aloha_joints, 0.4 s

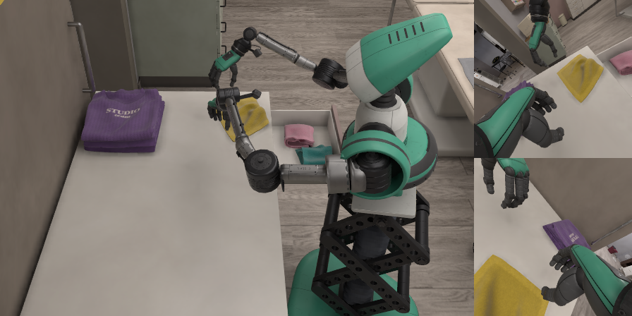R joints 56 42 -17 68 71 -82 -40, 618 -358 963, 4 5 -100, 75 65 6, 45, tips 15 17 124, 21 76 126, 4 76 126, -13 77 122, -28 79 110. L joints 86 12 -78 76 76 -59 3, 550 -126 969, 1 -3 -100, -50 86 -3, 41, tips 15 -19 124, 21 -75 125, 4 -75 125, -13 -75 122, -27 -77 109. Torso joints 253. Base. Camera 134 1310 2139, 19 -72 -67, -97 -26 1
[1.507, 0.204, -1.357, 1.321, 1.333, -1.025, 0.049, 0.42, 0.015, -0.019, 0.124, 0.021, -0.075, 0.125, 0.004, -0.075, 0.125, -0.013, -0.075, 0.122, -0.027, -0.077, 0.109, 0.977, 0.736, -0.302, 1.191, 1.240, -1.425, -0.700, 0.47, 0.015, 0.017, 0.124, 0.021, 0.076, 0.126, 0.004, 0.076, 0.126, -0.013, 0.077, 0.122, -0.028, 0.079, 0.110, 0.253, 0.000, 0.000, 0.000]

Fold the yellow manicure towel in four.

[1.565, -0.086, -1.410, 0.981, 1.377, -0.974, 0.008, 0.43, 0.015, -0.019, 0.124, 0.021, -0.074, 0.125, 0.004, -0.075, 0.125, -0.013, -0.075, 0.122, -0.027, -0.077, 0.109, 1.089, 0.736, -0.329, 1.023, 1.188, -1.436, -0.739, 0.47, 0.016, 0.017, 0.124, 0.021, 0.077, 0.125, 0.004, 0.076, 0.126, -0.013, 0.077, 0.122, -0.027, 0.080, 0.110, 0.253, 0.000, 0.000, 0.000]
